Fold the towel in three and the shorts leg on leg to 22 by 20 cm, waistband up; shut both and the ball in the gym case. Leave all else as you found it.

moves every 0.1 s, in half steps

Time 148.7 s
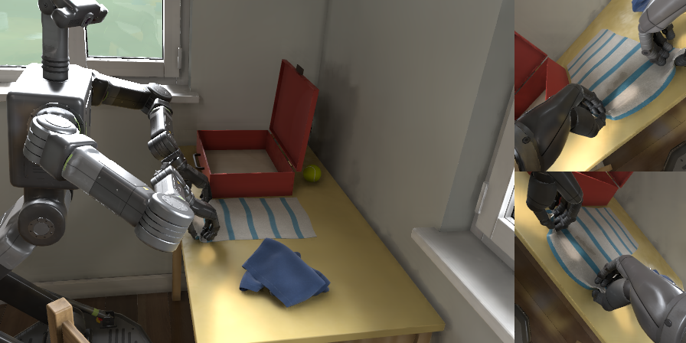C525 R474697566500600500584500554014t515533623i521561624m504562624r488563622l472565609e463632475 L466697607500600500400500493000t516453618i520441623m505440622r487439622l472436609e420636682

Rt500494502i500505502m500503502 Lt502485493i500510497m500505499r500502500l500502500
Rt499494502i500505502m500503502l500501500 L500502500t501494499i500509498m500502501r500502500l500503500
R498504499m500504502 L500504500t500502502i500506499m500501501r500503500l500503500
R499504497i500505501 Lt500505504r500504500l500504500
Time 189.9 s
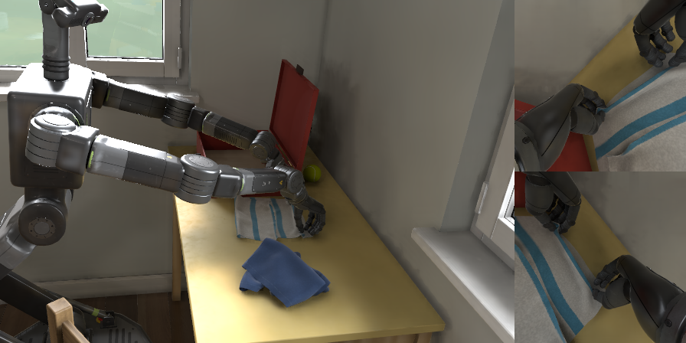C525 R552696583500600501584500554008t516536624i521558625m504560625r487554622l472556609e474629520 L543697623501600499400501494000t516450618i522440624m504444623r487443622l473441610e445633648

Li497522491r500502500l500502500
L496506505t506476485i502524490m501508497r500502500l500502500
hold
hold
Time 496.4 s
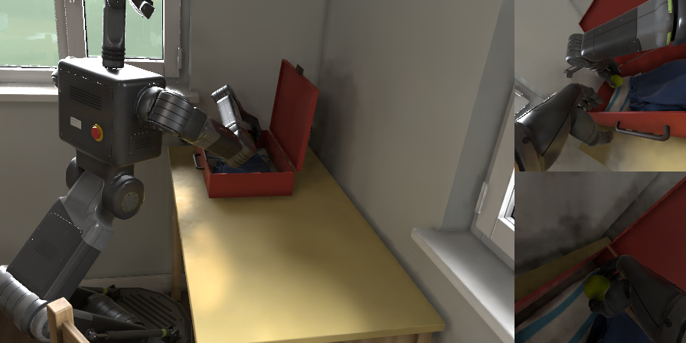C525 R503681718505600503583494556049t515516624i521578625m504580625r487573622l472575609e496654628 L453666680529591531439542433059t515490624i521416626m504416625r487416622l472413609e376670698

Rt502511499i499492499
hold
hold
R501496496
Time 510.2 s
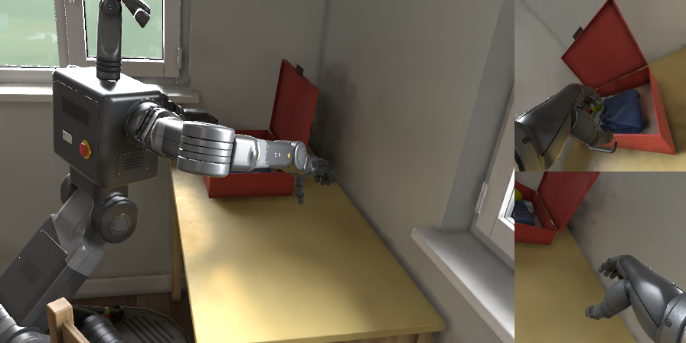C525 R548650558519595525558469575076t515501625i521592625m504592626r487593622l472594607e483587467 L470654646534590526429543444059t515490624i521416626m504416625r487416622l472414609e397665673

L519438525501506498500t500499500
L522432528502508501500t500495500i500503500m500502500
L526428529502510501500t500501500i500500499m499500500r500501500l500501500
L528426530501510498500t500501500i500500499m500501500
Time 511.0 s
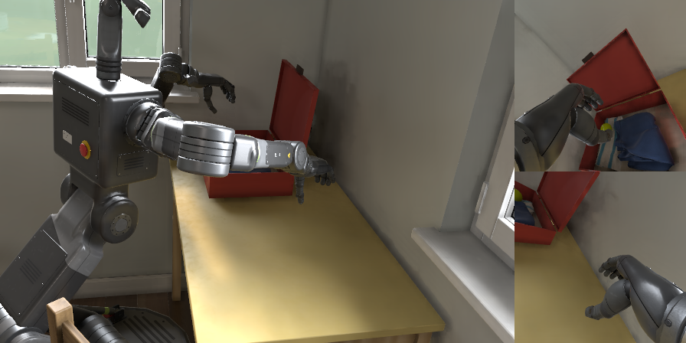C525 R548650558519595525558469575076t515501625i521592625m504592626r487593622l472594607e483587467 L482626658538590522423544454054t515488625i521419626m504418625r487418622l472416609e409649680

L538432537501512498500m500501500r500502500l500501500e520452517
L542432539501512498500t500494500i500503500m500501500e518450516
L544432541501512498500t500498500i500502500m500502500l500501500
L547434542501514498500t500493499i500504499m500503499r500501500
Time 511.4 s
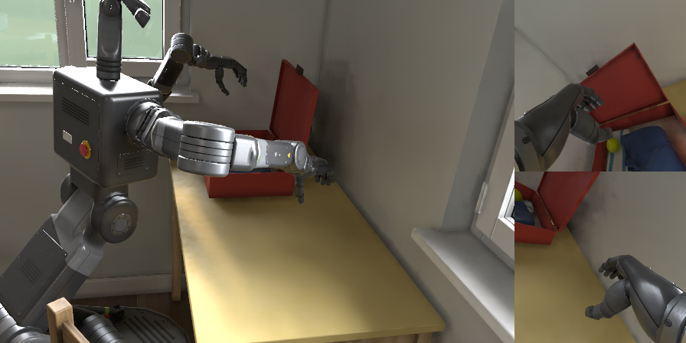C525 R548650558519595525558469575076t515501625i521592625m504592626r487593622l472594607e483587467 L491612665540590519419544461049t515485625i521421626m504420625r487419622l472417609e413639683

L549436543501514498500t500501500i500501500m500502500r500501500l500502500
L552438542501512498500r500501500l500501500
L554442542499512497500t500502500r500501500l500501500
L556448541501512498500r500501500e518452502
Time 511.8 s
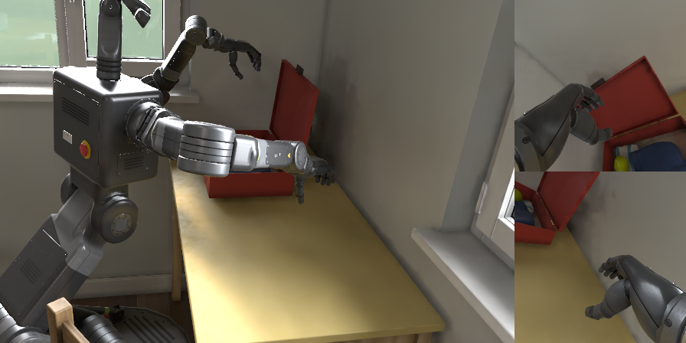C525 R548650558519595525558469575076t515501625i521592625m504592626r487593622l472594607e483587467 L501602672541590516416544468048t515485624i521422626m504421625r487420622l472419609e418630684

L558452542501512498500i500501500r500502500l500501500e510442507
L559458540501510498500t500499500m500501500e505438510
L559464540501508498500t500500501m500501500l500502500e506440506
L561470538501508498500t500495500i500503499m500501500e516450495
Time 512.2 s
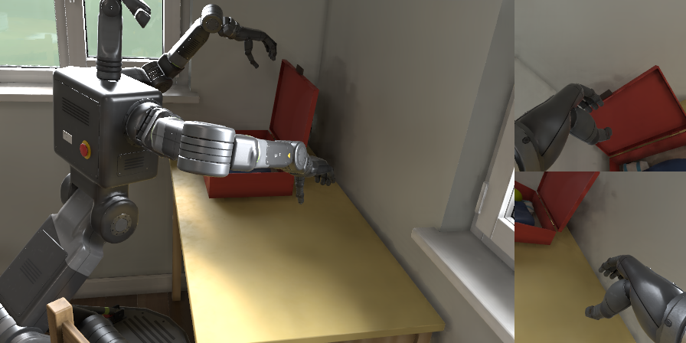C525 R548650558518595525558469575076t515501625i521592625m504592626r487593622l472594607e483587467 L513593680542590513414544474047t515484624i521422626m504422625r487422622l472420609e420618685

L564474537501508498500t500499500i500501500m500502500r500501500e526456485
L562480535501506498500
L561484532500506500500t500501500i500501500r500501500l500501500
L556486528i500501500
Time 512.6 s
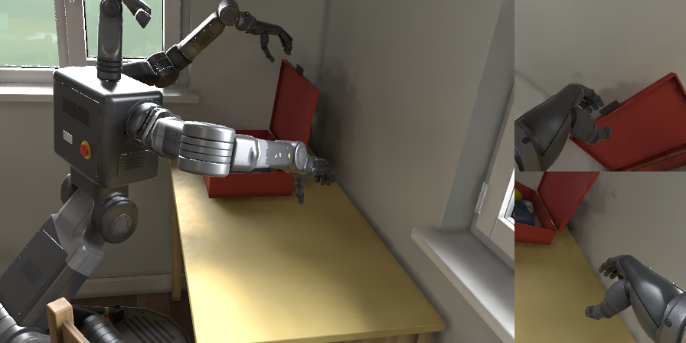C525 R548650558518595525558469575076t515501625i521592625m504592626r487593622l472594607e483587467 L527589687543590510413544479043t515483624i521424626m504424625r487423622l472421609e426609681

L553488525500504500500t500499500r500501500
L546492521
L542494520500502500500
L535496515
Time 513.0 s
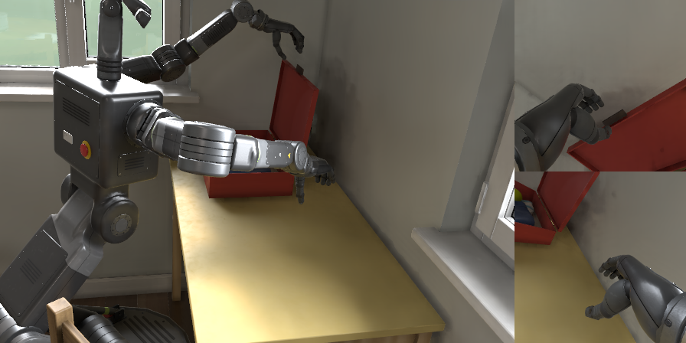C525 R548650558518595525558469575076t515501625i521592625m504592626r487593622l472594607e483587467 L536587691543590509412543481043t515482624i521424626m504424625r487424622l472422609e432601675

L525496512
L513498506503500499500
hold
hold
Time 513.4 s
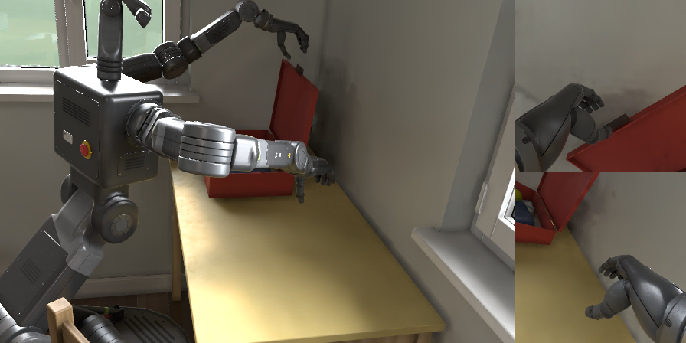C525 R548650558518595525558469575076t515501625i521592625m504592626r487593622l472594607e483587467 L540587692543590509412544481042t515482624i521424626m504424625r487424622l472422609e435598671

L497498501500500500500
hold
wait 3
L496498501
L495498503
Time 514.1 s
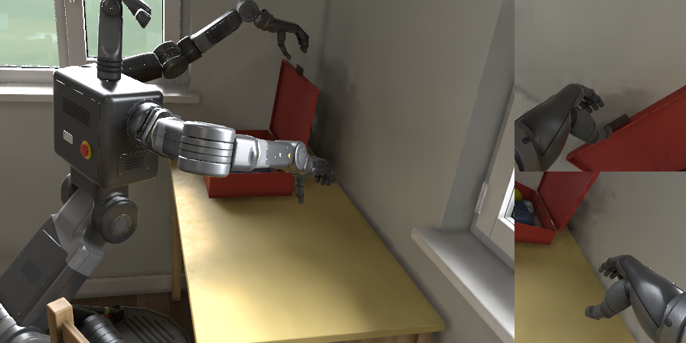C525 R548650558518595525558469575076t515501625i521592625m504592626r487593622l472594607e483587467 L540587692543590509412544482042t515482624i521424626m504424625r487424622l472422609e435597671

L495498503
hold
L496498501
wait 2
L500502500t500499500i500501500m500501500r500501500l500501500
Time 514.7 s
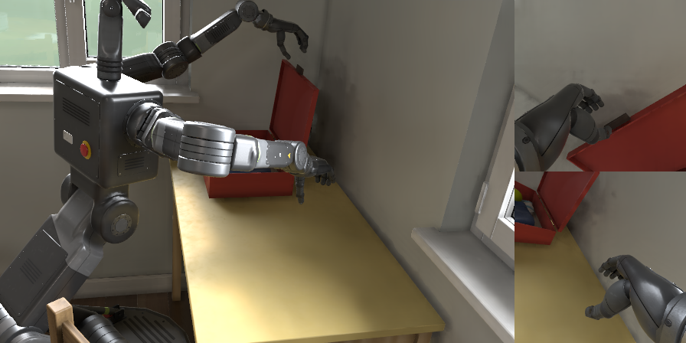C525 R548650558518595525558469575076t515501625i521592625m504592626r487593622l472594607e483587467 L540587693543590509412544481042t515482624i521424626m504424625r487424622l472422609e434598672

L503508497499500502500t500498500i500502500m500502500r500502500l500502500e501494498
L508514496t500494499i500504499e503492497
L508516496499500504500t500498500i500502500m500502500r500502500l500502500e502492494
L508520494t500496500i500503500e506494496
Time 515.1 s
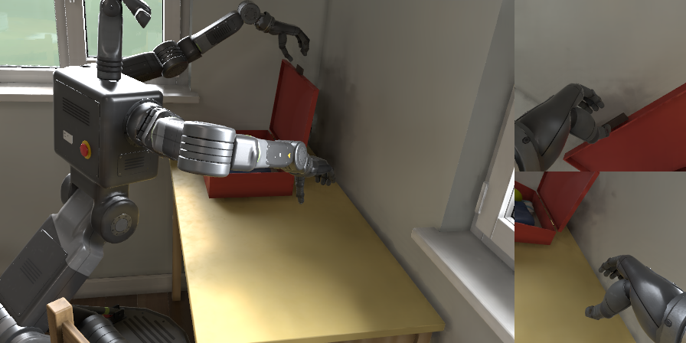C525 R548650558518595525558469575076t515501625i521592625m504592626r487593622l472594607e483587467 L541589692542590509411543481036t515478624i521427625m504426625r488426622l472423609e435597671

L508522496499500504500t501491498i500506499m500503499r500502500l500502500e506498494
L505522497499500504500t500499500i500501500m500501500e506500496
L504524499i500499500m500502500r500502500l500502500e503506499
L502522501499500502500e499504502
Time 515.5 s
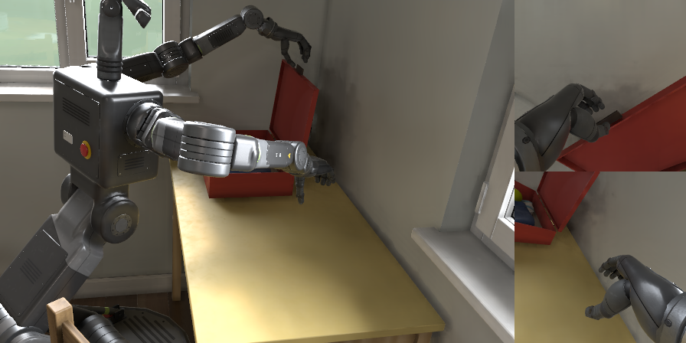C525 R548650558518595525558469575076t515501625i521592625m504592626r487593622l472594607e483587467 L543595691539592508410540481031t515475624i521430625m504428625r488428622l472426609e435597671

L499526502t500501500i500501500m500502500r500502500l501502500e498506506
L498524499499500502500t500497500m499500500e501510504
L498522499499500502500t501491498i500504499m500501499l500501500e499512504
L498518499t500498500i500501500m500501500
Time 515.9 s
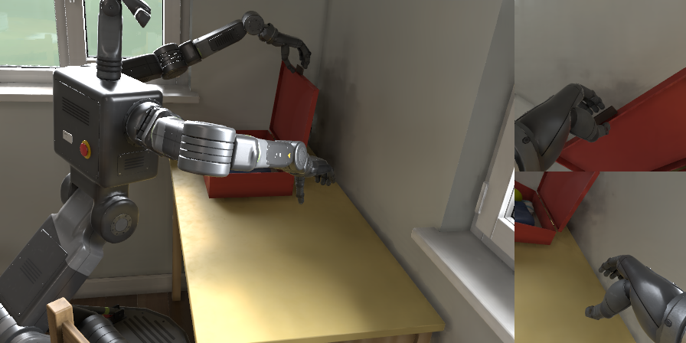C525 R548650558518595525558469575076t515501625i521592625m504592626r487593622l472594607e483587467 L544600691537593508409538481027t515473624i521432625m504430625r488430622l473428609e435599672

L497510501t500503501i500499501
L496506501i500498501
hold
L496498501
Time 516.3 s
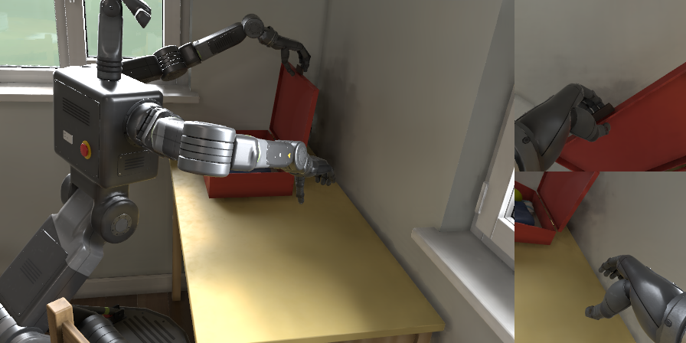C525 R548650558518595525558469575076t515501625i521592625m504592626r487593622l472594607e483587467 L544602691537593508409538481030t515475625i521430626m504431625r488430622l472428609e434600672

hold
hold
L494496498499502502500i500501500
L490496499t500499500m500501501r500501500l500501500
L486494498
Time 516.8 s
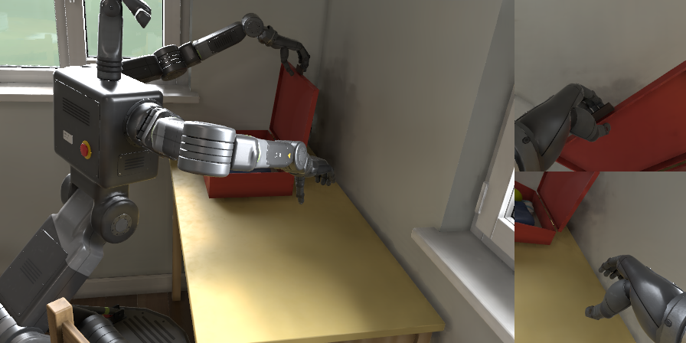C525 R548650558518595525558469575076t515501625i521592625m504592626r487593622l472594607e483587467 L543602691536593507409537482029t515475625i521431626m504431626r488430622l472428609e434600673

L482496498i500501500m500501500r500501500
L480496496
L480496498499500502500t500499500m500501500r500502500l500501500
L478496495m500501500
